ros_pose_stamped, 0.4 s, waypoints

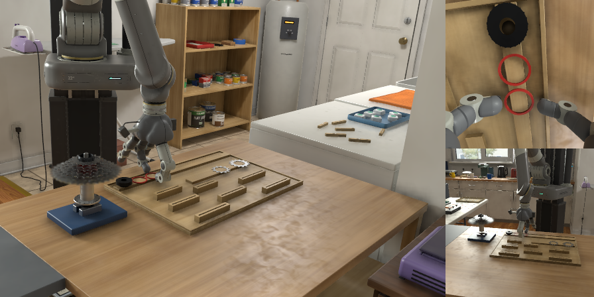R 431 174 18, 0 0 -100, -92 -38 0, 45, tips 0 -35 158, 30 125 157, 0 33 160, -30 122 159. Base. Camera 1655 -3 529, -91 27 -32, 26 96 7
pose: {position: {x: 0.4313, y: 0.1743, z: 0.0184}, orientation: {x: 0.832, y: -0.555, z: -0.001, w: 0.002}}
gripper: {position: 0.0452}
thumb: {thumb_x: 0.0000, thumb_y: -0.0352, thumb_z: 0.1579}
index: {index_x: 0.0303, index_y: 0.1246, index_z: 0.1567}
middle: {middle_x: 0.0000, middle_y: 0.0334, middle_z: 0.1604}
ring: {ring_x: -0.0303, ring_y: 0.1223, ring_z: 0.1592}
base: {forward: 0.0000, left: 0.0000, turn_left: 0.000}

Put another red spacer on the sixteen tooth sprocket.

pose: {position: {x: 0.4313, y: 0.1741, z: 0.0187}, orientation: {x: 0.832, y: -0.555, z: -0.001, w: 0.002}}
gripper: {position: 0.0288}
thumb: {thumb_x: 0.0000, thumb_y: -0.0308, thumb_z: 0.1571}
index: {index_x: 0.0303, index_y: 0.1243, index_z: 0.1563}
middle: {middle_x: 0.0000, middle_y: 0.0282, middle_z: 0.1595}
ring: {ring_x: -0.0303, ring_y: 0.1243, ring_z: 0.1572}
base: {forward: -0.0001, left: 0.0000, turn_left: 0.000}
